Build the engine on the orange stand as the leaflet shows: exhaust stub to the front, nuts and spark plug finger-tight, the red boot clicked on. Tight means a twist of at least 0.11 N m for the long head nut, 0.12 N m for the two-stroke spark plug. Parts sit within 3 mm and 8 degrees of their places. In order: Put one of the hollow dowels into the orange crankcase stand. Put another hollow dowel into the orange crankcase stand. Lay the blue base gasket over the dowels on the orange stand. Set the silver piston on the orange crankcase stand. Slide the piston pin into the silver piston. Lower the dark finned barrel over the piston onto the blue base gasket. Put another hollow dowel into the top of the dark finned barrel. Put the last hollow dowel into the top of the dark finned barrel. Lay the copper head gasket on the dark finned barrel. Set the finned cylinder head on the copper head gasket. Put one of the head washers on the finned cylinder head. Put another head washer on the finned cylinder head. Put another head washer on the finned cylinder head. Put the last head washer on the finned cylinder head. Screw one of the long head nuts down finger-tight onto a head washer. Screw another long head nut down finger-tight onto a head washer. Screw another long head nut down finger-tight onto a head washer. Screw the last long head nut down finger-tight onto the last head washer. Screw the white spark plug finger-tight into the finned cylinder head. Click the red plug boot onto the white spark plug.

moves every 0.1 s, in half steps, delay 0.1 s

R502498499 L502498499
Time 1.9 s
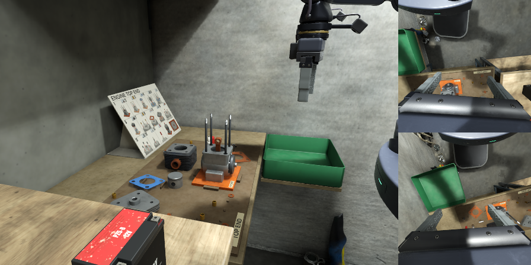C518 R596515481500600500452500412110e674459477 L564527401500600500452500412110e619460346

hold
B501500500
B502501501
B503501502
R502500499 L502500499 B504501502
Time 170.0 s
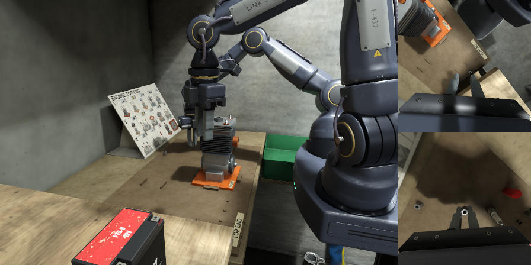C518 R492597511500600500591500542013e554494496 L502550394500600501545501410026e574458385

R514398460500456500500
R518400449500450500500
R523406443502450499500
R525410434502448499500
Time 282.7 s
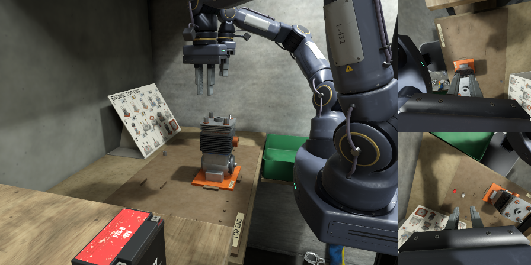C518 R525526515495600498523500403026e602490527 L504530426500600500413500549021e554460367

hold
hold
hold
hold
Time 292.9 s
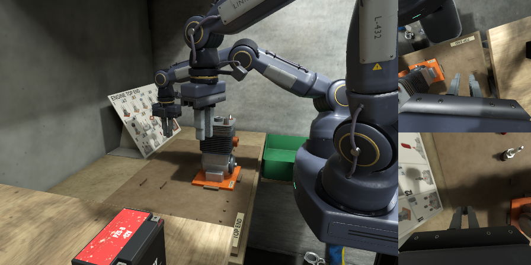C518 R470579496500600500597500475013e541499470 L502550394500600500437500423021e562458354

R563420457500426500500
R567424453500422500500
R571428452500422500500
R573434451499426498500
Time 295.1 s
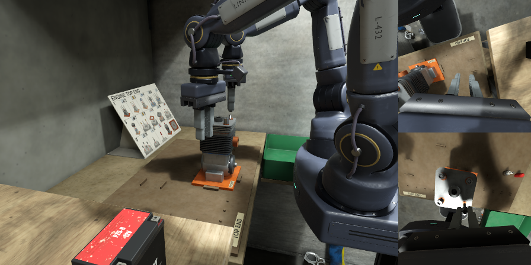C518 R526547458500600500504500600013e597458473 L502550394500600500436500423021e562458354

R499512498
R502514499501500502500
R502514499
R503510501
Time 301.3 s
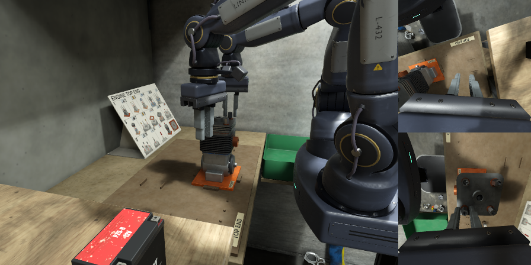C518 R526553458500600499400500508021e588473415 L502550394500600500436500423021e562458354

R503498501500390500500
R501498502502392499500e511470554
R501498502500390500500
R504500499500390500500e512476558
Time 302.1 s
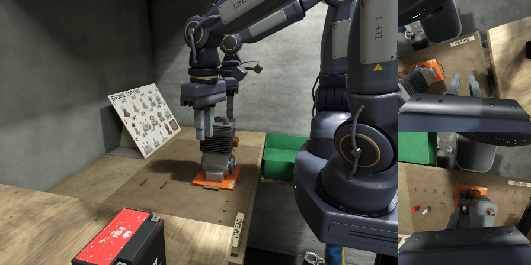C518 R526553458501600500502500400021e594460440 L502550394500600500437500423021e562458354

R503498501500388500500e505490550
R502500499500390500500
R502500499498390501500
R503498501498390501500e502498542
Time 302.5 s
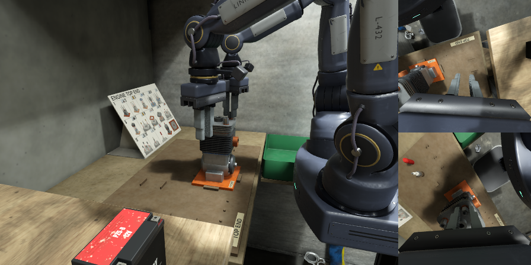C518 R526553458500600500582500443021e595458455 L502550394500600500437500423021e562458354

R503498501501398502479
R502498499501434502500
R502498499500478500500
hold
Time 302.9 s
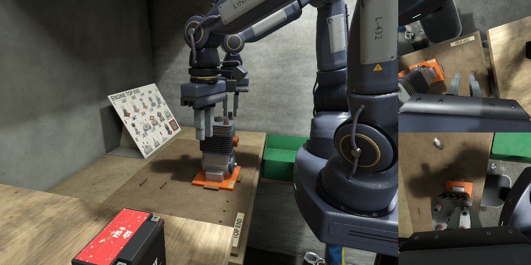C518 R526553458500600500599500489015e595457460 L502550394500600500437500423021e562459354

hold
hold
R502500499500508500500
R502500499500548500500
R502500499500592500500e498500464
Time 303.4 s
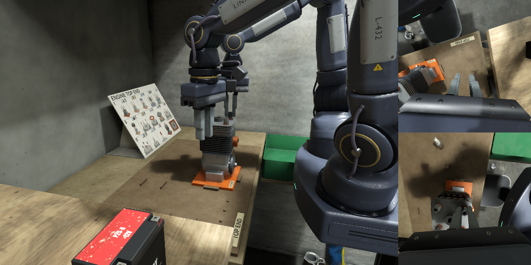C518 R526553458500600500599500487013e595457460 L502550394500600500436500423021e562459354

R502500499500610500500
R502500499500614500500
R500500500500616500500e495508446
R500500500500616500500
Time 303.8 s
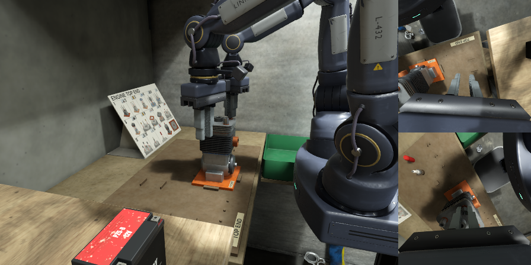C518 R526553458500600500563500422013e595458452 L502550394500600500437500423021e562458354

R500500500500614500500
R500500500500614500500e492516437
R501500502500614500500
R501500502500616500500
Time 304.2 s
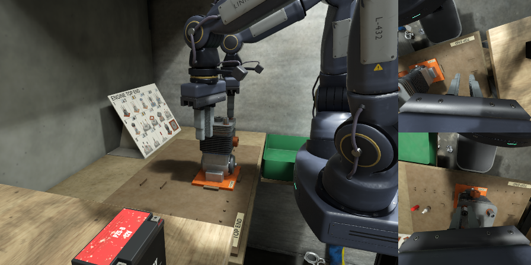C518 R526553458500600500482500402013e594460439 L502550394500600500436500423021e562459354

R501500502500616500500e486528432
R501500502500616500500
R501500502502614499500
R501500502502612499500
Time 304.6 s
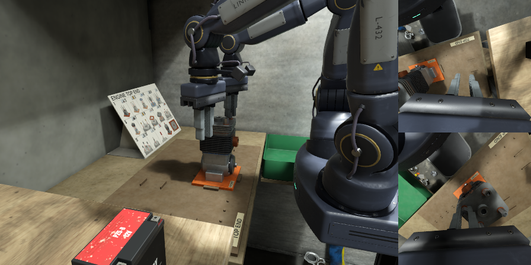C518 R526553457500600499413500451013e591466425 L502550393500600500437500423021e562458354

R501500502500614500500e477546438
R501500502500616500500
R501500502502614499500
R503500503500614500500
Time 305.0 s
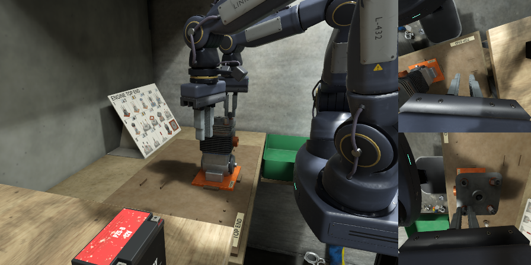C518 R526553457500600500406500534013e587475413 L502550393500600500437500423021e562459354

R503500503500616500500e471554456
R503500501502616499500
R503500501500614500500
R503500501500614500500
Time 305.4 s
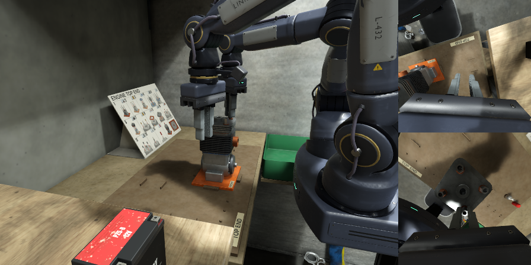C518 R526553458500600500465500594013e582486403 L502550394500600500437500423021e562458354

R503500501500616500500e471554475
R503500501500608500510
R503500501500566500508
hold
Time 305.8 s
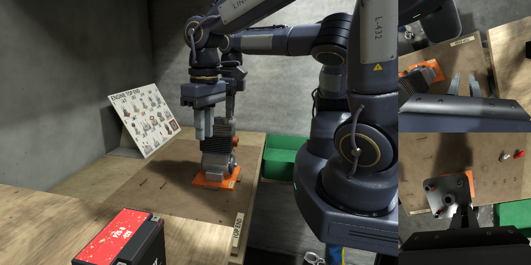C518 R526553458500600500545500589013e576496398 L502550394500600500437500423021e562458354

hold
R503500501500500500500
hold
R503498501
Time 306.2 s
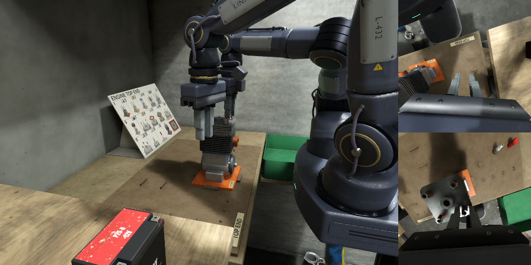C518 R526554458500600500555500584021e576498398 L502550393500600500437500423021e562458354

hold
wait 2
R503500501500452500500e507484508
R503500501500404500500
R503498501500386500500
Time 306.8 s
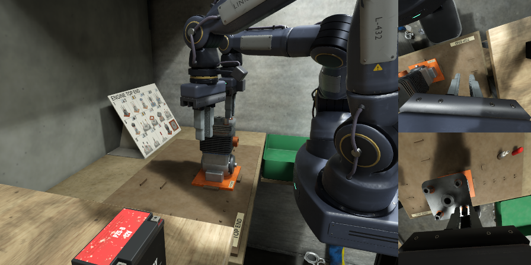C518 R526554458500600500533500594021e577496398 L502550393500600500437500423021e562458354

R503498501500384500500e523452525
R503498501500384500500
R503498501500384500500
R503498501500384500500e524450538
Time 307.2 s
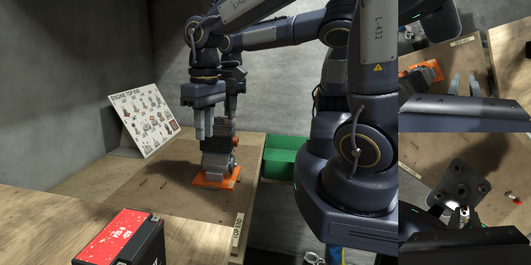C518 R526554458500600500449500586021e582485404 L502550393500600500436500423021e562459354

R503500501500384500500
R503500501500386500500
R503498501500382500500e523454551
R504498500500384500500
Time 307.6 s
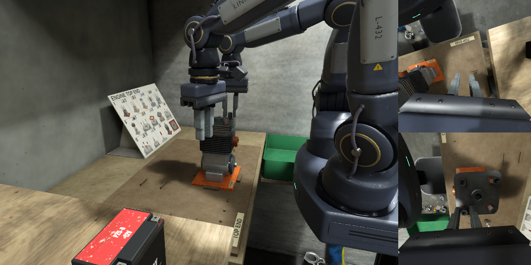C518 R526554458500600500401500516021e587474414 L502550394500600500437500423021e562458354

R502498499500384500500
R502498499498384501500e518464560
R503498501500386500500
R503500501500382500500
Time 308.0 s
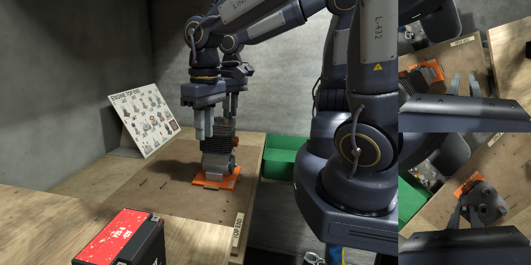C518 R526554458500600500424500435021e591466426 L502550394500600500436500423021e562458354

R503500501500384500500e510476563
R503498501500386500500
R502498499500384500500
R502498499500384500500e506488558
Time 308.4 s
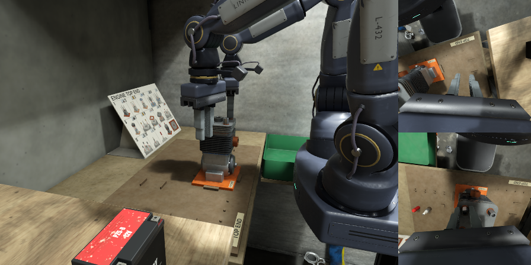C518 R526554458500600500501500400021e594460440 L502550394500600500437500423021e562458354

R503498501500384500500
R503498501500382500500e502492549
R503498501500386500500
R504500499500384500500
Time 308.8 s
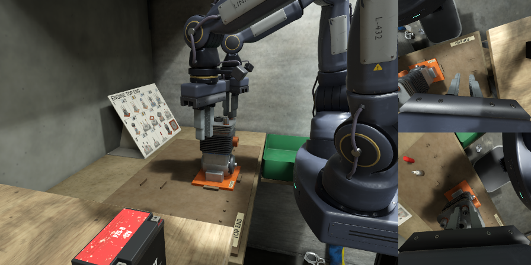C518 R526553458500600500578500437021e595458452 L502550394500600500436500423021e562458354

R502500499500394500479e500500537
R502498499500432500500
R502498499500476500500
hold
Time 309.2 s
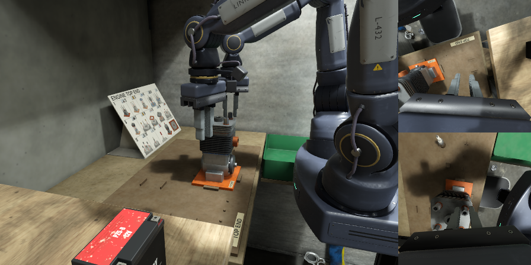C518 R526553458500600500600500494021e595457460 L502550394500600500437500423021e562458354

hold
hold
R503500501500508500500
R503500501500550500500
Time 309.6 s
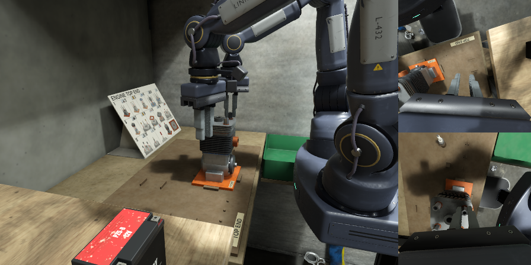C518 R526553458500600500600500494013e595457460 L502550394500600500436500423021e562458354

R503500501500594500500e498500464
R503500501500614500500
R503500501500620500500e497504449
R503500501500620500500
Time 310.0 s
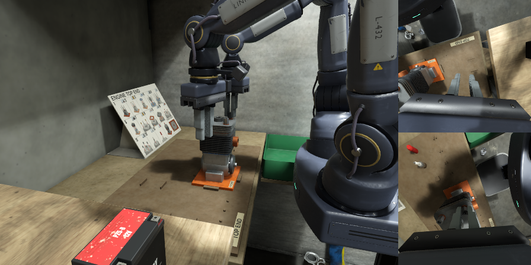C518 R526553458500600500574500433013e595458454 L502550394500600500437500423021e562458354

R503500501500620500500
R503500501500616500500e494514438
R503500501502618499500
R503500501502618499500
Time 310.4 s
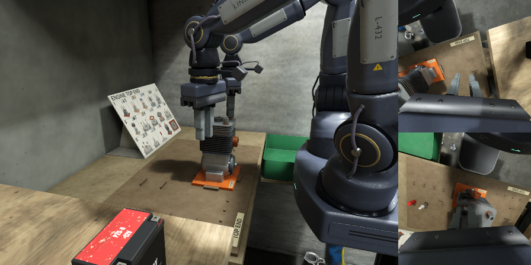C518 R526554458500600500481500402013e594461439 L502550393500600500437500423021e562459354

R503500501500616500500e486524434
R503500501500618500500
R503500501502616499500
R503500501502618499500e479540433
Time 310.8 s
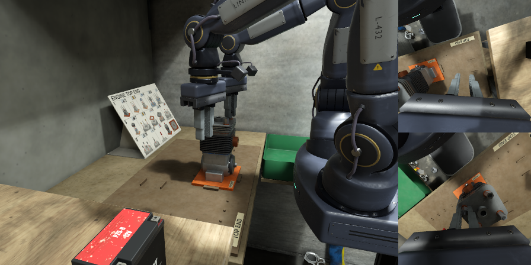C518 R526554458500600500412500452013e591466425 L502550394500600500437500423021e562458354

R503500501500620500500
R503500501500620500500
R503500501502618499500e475550443
R503500501502616499500
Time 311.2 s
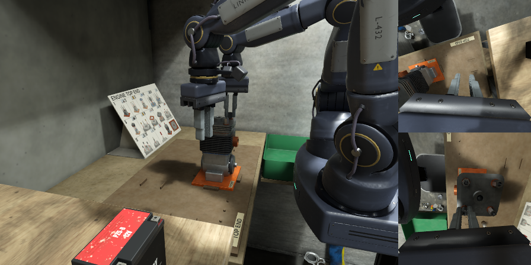C518 R526554458500600500404500528013e588473415 L502550394500600500437500423021e562458354

R503500501500618500500e472554451
R503500501500618500500
R503500501500618500500
R503500501500620500500e472556468
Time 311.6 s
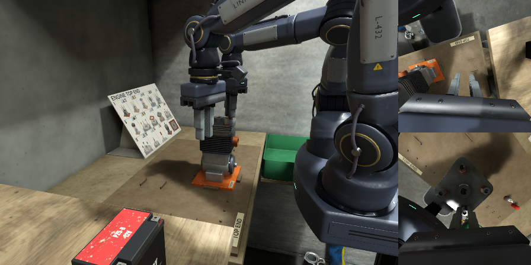C518 R526554458500600500460500592013e582484405 L502550394500600500436500423021e562458354

R503500501500620500500
R503500501500616500500
R503500501500610500510e473550481
R503500501500570500508
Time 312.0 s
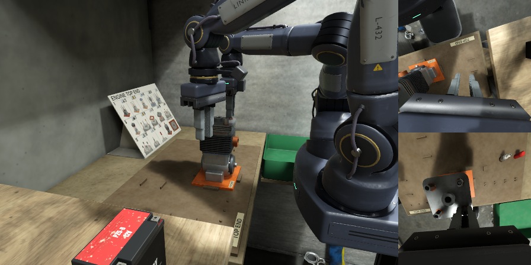C518 R526554458500600500546500589013e577495398 L502550394500600500437500423021e562459354

R503500501500526500500
hold
hold
hold
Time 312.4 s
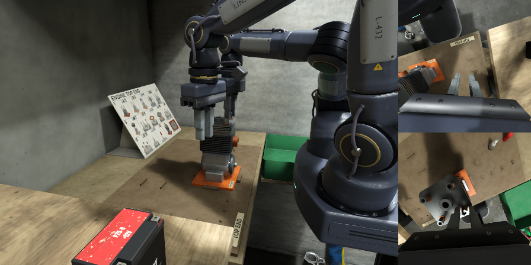C518 R526554458500600500564500577021e575500397 L502550393500600500437500423021e562458354

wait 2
R503498501500452500500
R503498501500404500500
R503498501500388500500e522454521
R503498501500384500500
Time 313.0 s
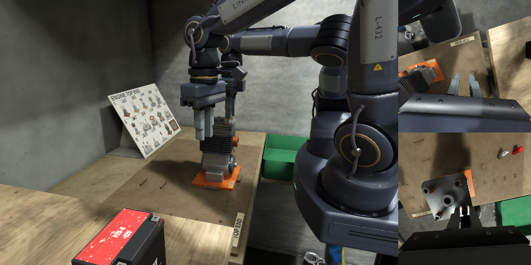C518 R526554458500600500523500597021e578492400 L502550393500600500437500423021e562458354

R501498502500382500500
R503498501500382500500e523450532
R503500501501386502500
R503500501501384502500
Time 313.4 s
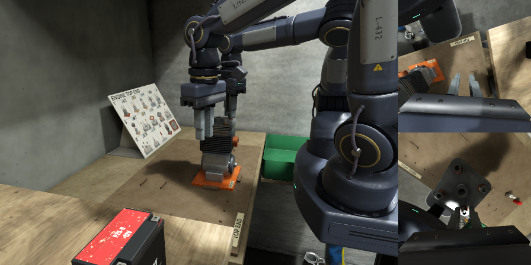C518 R526554458500600500440500580021e584481407 L502550394500600500436500423021e562458354

R503498501500386500500e522454543
R503498501500384500500
R503498501500384500500
R503498501500386500500e518460555
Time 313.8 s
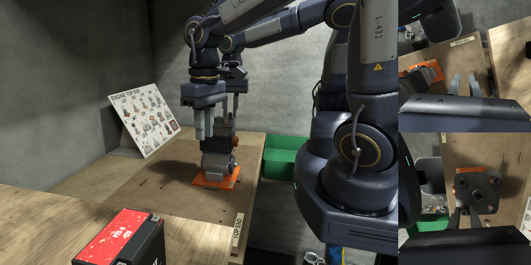C518 R526554458500600500401500515021e588473415 L502550393500600500437500423021e562458354

R503498501500386500500
R503500501500384500500
R503500501500386500500e514472561
R502498499500384500500
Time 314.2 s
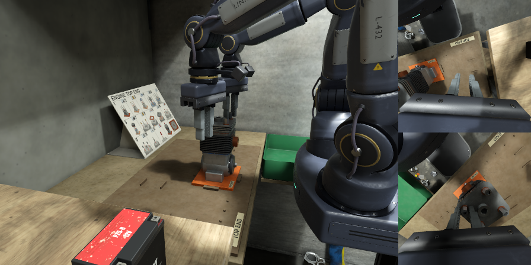C518 R526554458500600500431500427021e592463431 L502550394500600500437500423021e562458354

R502498499500384500500
R503498501500382500500e508480562
R503498501500384500500
R502498499500384500500e505488554
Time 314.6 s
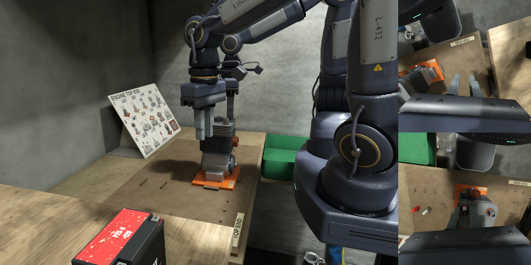C518 R526554458500600500513500401021e594459445 L502550394500600500436500423021e562458354

R503498501500386500500
R503500501500386500500e502494547
R503500501500384500500
R502498499500394500479
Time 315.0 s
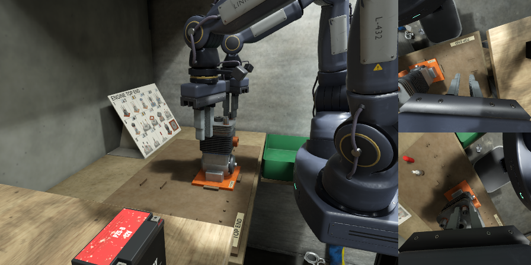C518 R526554458500600500578500437021e595458453 L502550394500600500437500423021e562458354

R502498499498432501500
hold
R504500499500496500500
hold
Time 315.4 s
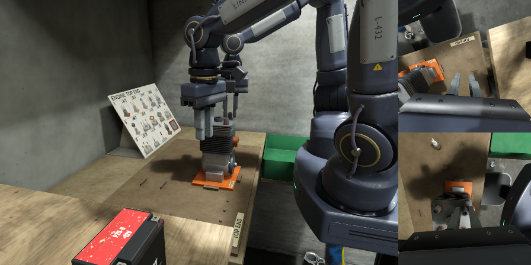C518 R526554458500600500599500483014e595457460 L502550394500600500436500423021e562458354

hold
R502498499500510500500
R502498499500550500500e498500475
R502500499500592500500
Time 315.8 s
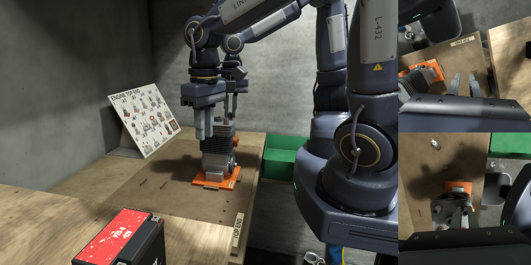C518 R526554458500600500598500481013e595457460 L502550394500600500436500423021e562458354

R502500499500610500500
R502500499500618500500e496506448
R500500500500618500500
R500500500502618499500
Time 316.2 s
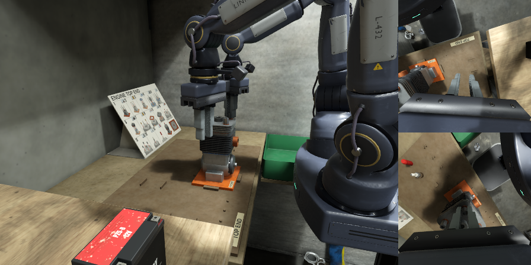C518 R526554458500600500558500418013e595458450 L502550394500600500437500423021e562458354

R500500500500614500500e492516437
R500498500500616500500
R501498502500616500500
R501498502500616500500e485526435
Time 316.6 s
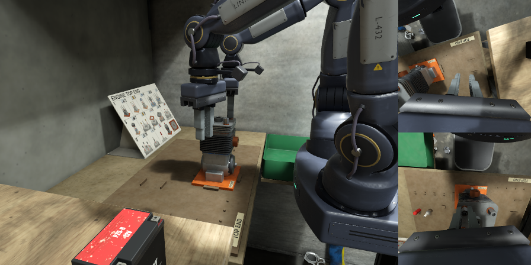C518 R526554458500600500474500404013e594461437 L502550394500600500437500423021e562458354

R501498502500616500500
R501498502500616500500
R501498502500616500500e478542435
R501498502502618499500
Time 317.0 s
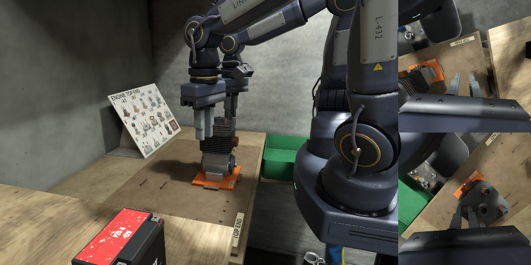C518 R526554457500600500410500457013e591467424 L502550393500600500437500423021e562458354

R501498502502614499500
R501498504500616500500
R501498504500618500500e473552448
R503498503500616500500
